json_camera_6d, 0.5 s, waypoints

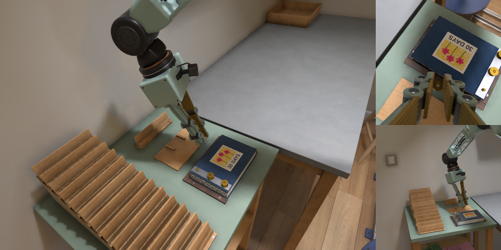R 37 30 699, 44 71 55, -20 68 -71, 17. Base. Camera 574, -7 -75 -66
{"arm": {"position": [0.037, 0.030, 0.699], "rotation": [0.873, -0.202, -0.444, -0.202, 0.680, -0.705], "gripper": 0.017}, "base": [0.000, 0.000, 0.000]}

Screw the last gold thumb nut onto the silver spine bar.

{"arm": {"position": [0.032, 0.044, 0.670], "rotation": [0.785, -0.618, 0.048, 0.525, 0.622, -0.582], "gripper": 0.000}, "base": [0.000, 0.000, 0.000]}
